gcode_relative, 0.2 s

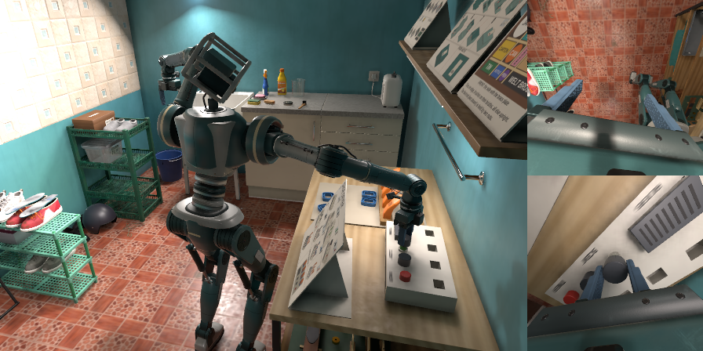R 90 -734 112, 0 0 -100, 95 -30 0, 40. L 314 475 412, 0 0 -100, 0 -100 0, 110. Base. Camera -1070 -838 870, 79 45 -43, 49 -87 -3

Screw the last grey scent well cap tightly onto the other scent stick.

T1 G91 G1 X0.1 Y-0.2 Z-6.7 A0.4 B0.2 C0.0 S30.0
